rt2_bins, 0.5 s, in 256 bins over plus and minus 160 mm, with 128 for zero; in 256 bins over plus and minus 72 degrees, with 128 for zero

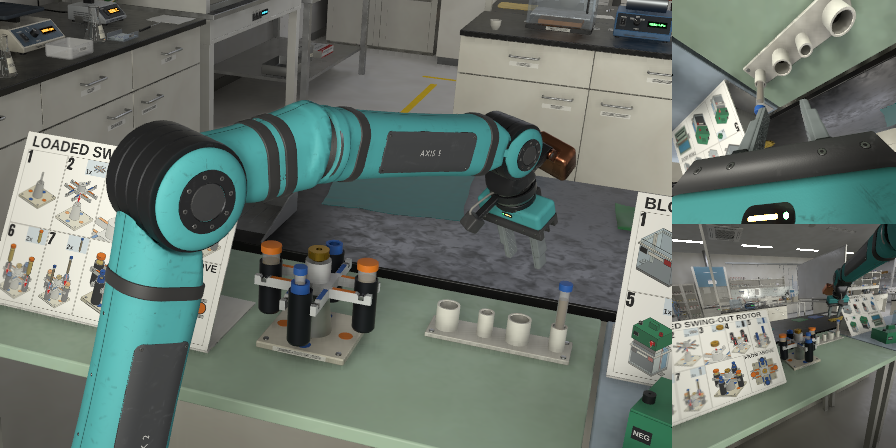R 557 -598 976, 32 -32 -89, 72 70 1, 44. Camera -808 -219 1570, 92 -5 -38, -3 -100 6

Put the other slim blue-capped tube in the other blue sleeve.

0 124 96 117 127 128 126 154
